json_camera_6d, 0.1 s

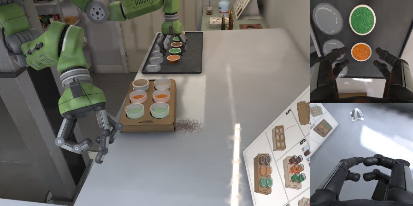R -113 107 509, 31 94 -16, -93 27 -23, 0, tips 0 0 147, 18 11 108, -18 11 108, -18 -11 108. L 86 -243 1211, 9 82 57, 98 2 -18, 65, tips 19 41 147, 18 -40 146, -18 -41 146, -18 41 147. Base. Camera 545, -9 -82 -56
{"right": {"position": [-0.113, 0.107, 0.509], "rotation": [0.175, -0.220, -0.960, -0.935, 0.269, -0.232], "gripper": 0.000, "thumb": [0.000, 0.000, 0.147], "index": [0.018, 0.011, 0.108], "middle": [-0.018, 0.011, 0.108], "ring": [-0.018, -0.011, 0.108]}, "left": {"position": [0.086, -0.243, 1.211], "rotation": [0.156, -0.574, 0.804, 0.983, 0.015, -0.180], "gripper": 0.065, "thumb": [0.019, 0.041, 0.147], "index": [0.018, -0.040, 0.146], "middle": [-0.018, -0.041, 0.146], "ring": [-0.018, 0.041, 0.147]}, "base": [0.000, 0.000, 0.000]}

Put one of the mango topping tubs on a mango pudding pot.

{"right": {"position": [-0.113, 0.107, 0.509], "rotation": [0.174, -0.220, -0.960, -0.935, 0.270, -0.232], "gripper": 0.000, "thumb": [0.000, 0.000, 0.147], "index": [0.018, 0.011, 0.109], "middle": [-0.018, 0.011, 0.108], "ring": [-0.018, -0.011, 0.108]}, "left": {"position": [0.088, -0.225, 1.223], "rotation": [0.156, -0.574, 0.804, 0.983, 0.013, -0.181], "gripper": 0.066, "thumb": [0.019, 0.041, 0.147], "index": [0.018, -0.040, 0.147], "middle": [-0.018, -0.040, 0.146], "ring": [-0.018, 0.041, 0.147]}, "base": [0.000, 0.000, 0.000]}
